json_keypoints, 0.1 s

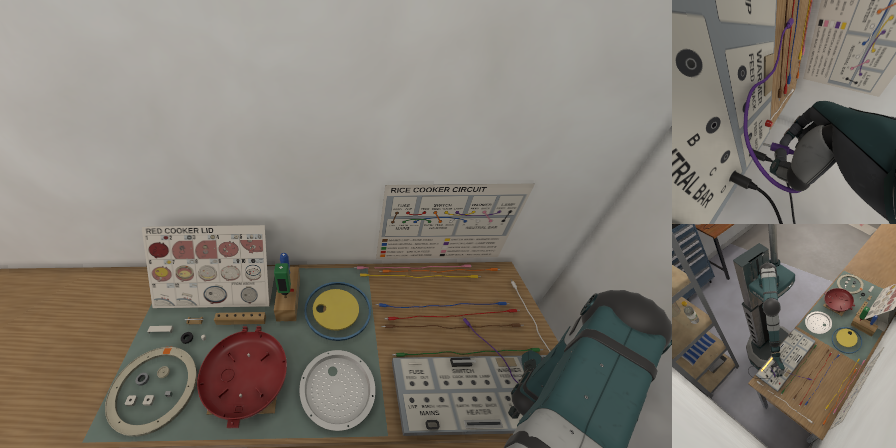R 465 -383 76, 10 -83 -55, 99 12 0, 0, tips 18 34 107, 18 55 110, 7 45 63. Base. Camera 23 182 977, 74 8 -66, 10 -99 0
{"arm": {"points": [452.1, -283.2, 142.5, 454.6, -383.8, 76.3, 474.8, -381.2, 76.3], "thumb": [18.0, 34.4, 107.1], "index": [18.5, 54.8, 109.5], "middle": [6.7, 44.8, 62.5]}, "base": [0.0, 0.0, 0.000]}

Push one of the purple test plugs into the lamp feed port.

{"arm": {"points": [453.8, -284.7, 136.6, 454.3, -381.1, 64.4, 474.2, -378.9, 64.4], "thumb": [20.9, 57.3, 92.1], "index": [23.9, 32.9, 92.3]}, "base": [-0.1, 0.0, 0.000]}
